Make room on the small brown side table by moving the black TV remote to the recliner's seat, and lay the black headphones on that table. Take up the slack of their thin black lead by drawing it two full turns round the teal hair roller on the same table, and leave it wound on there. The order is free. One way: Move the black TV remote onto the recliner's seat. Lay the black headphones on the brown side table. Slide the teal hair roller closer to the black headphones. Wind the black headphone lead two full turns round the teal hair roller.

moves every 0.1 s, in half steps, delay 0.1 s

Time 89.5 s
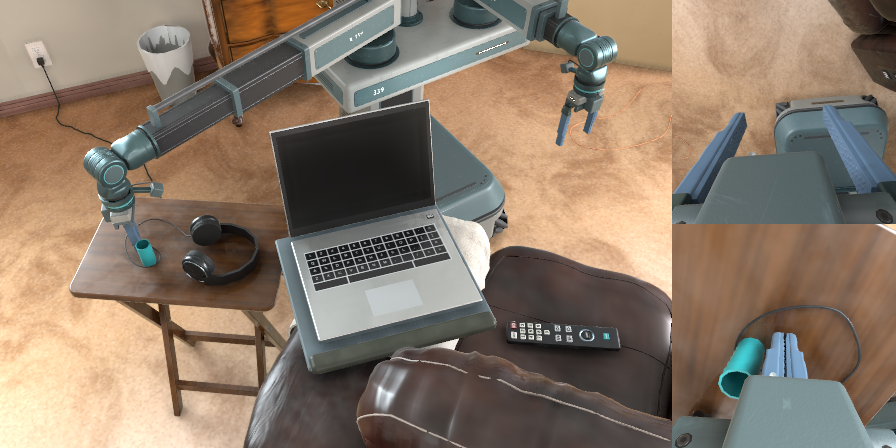C548 R371778490500600500472500596000e390715506 L636778570500600500412500452080e624715591

R482496478500422500500
R486496475500424500500
R491496473500424500500
R495496471500424500500 L502498500
R499496472500424500500
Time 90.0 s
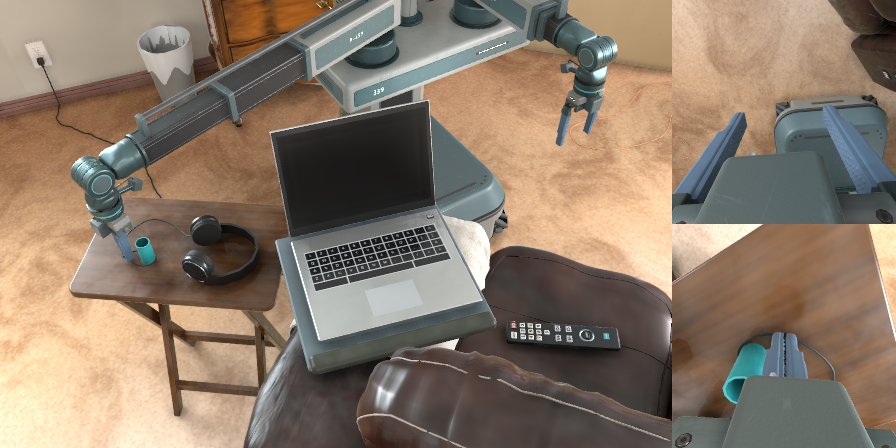C548 R367778482500600500416500554000e386715499 L636778570500600500412500452080e624715591

R503496472500424500500
R507496473498424500500
R510496475498424500500
R514496477500424502500
R518496478500424502500
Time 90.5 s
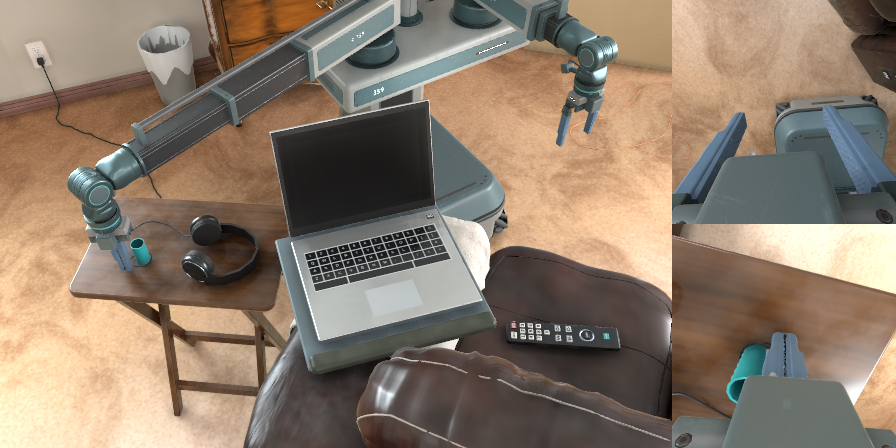C548 R370778474500600500402500478000e388715493 L636778570500600500412500452080e624715591

R520496480500424500500
R522496484500424500500
R523496486500424500500
R527496489500424500500
R529496493500424500500
